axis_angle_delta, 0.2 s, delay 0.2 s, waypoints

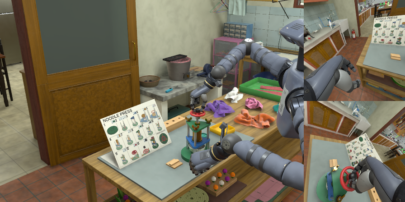R 511 -160 291, 0 0 -100, 96 28 0, 11, tips 15 29 124, 16 64 125, 7 45 63, -10 42 56, -22 42 51. L 442 300 234, 7 -42 -91, -99 -17 0, 15, tips 15 -26 124, 15 -68 125, 7 -43 74, -10 -40 66, -22 -39 59. Base. Camera 317 1412 978, 25 -89 -37, -97 -26 -3

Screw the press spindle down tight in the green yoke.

right position: 0.0 0.1 0.0; rotation: 0.00 0.00 -1.00 25.5; gripper: 0.0; thumb: 0.0 0.9 -0.2; index: 0.1 -1.3 -0.4; middle: 0.0 0.0 0.0; ring: 0.0 0.0 0.0; little: 0.0 -0.1 0.1
left position: 0.0 0.0 0.0; rotation: -0.93 -0.05 -0.37 0.9; gripper: 1.5; thumb: 0.0 0.0 0.0; index: 0.0 0.0 0.0; middle: 0.0 0.0 0.0; ring: 0.0 0.0 0.0; little: 0.0 0.0 0.0
base: 0.0 0.0 0.0
